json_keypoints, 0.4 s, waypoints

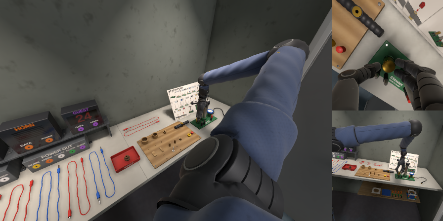R 312 -953 61, 0 -1 -100, 25 -97 1, 35, tips 0 -30 176, 15 28 178, -15 28 178. Base. Head -57 33. Camera 100 -86 700, 45 -70 -55, -84 -54 0
{"arm": {"points": [311.6, -952.5, 180.8, 304.8, -926.6, 60.6, 318.6, -980.1, 61.0], "thumb": [0.0, -29.5, 176.5], "index": [15.2, 28.5, 178.2], "middle": [-15.2, 28.0, 178.0]}, "base": [0.0, 0.0, 0.000], "head": [-1.001, 0.579]}

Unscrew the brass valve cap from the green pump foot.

{"arm": {"points": [310.5, -952.6, 181.9, 306.4, -936.8, 61.7, 315.1, -970.3, 62.0], "thumb": [0.0, -15.9, 172.7], "index": [15.2, 16.9, 175.7], "middle": [-15.2, 16.6, 175.2]}, "base": [0.0, 0.1, 0.000]}
